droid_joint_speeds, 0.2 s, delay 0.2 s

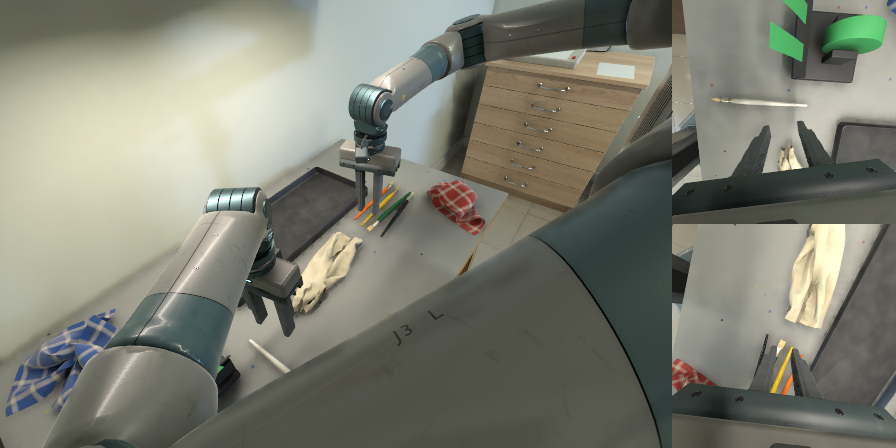R joints 73 17 -95 100 -107 84 -18, 533 1 861, 0 0 -100, 97 23 0, 26. L joints 60 63 -81 114 70 -80 -26, 498 365 852, 0 0 -100, 98 21 0, 50. Torso joints 775. Base. Camera 194 531 1378, 48 -56 -67, -79 -61 -5

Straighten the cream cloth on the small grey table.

[0.01, -0.14, -0.06, -0.17, 0.01, -0.10, -0.67, 0.80, 0.00, 0.00, 0.00, 0.00, 0.00, 0.00, 0.00, 0.61, 0.000, 0.000, 0.000, 0.00]
